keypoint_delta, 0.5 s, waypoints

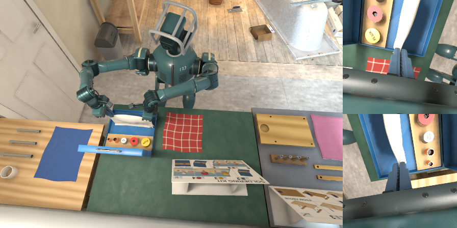R -349 861 430, 26 97 -2, -6 0 -100, 2. L -152 855 410, -27 96 1, 7 1 100, 2. Base. Camera 1899, -1 89 45, 100 1 0

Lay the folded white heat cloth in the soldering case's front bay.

R501499500499501496500501505 L501500500499499496500499505 B497486492
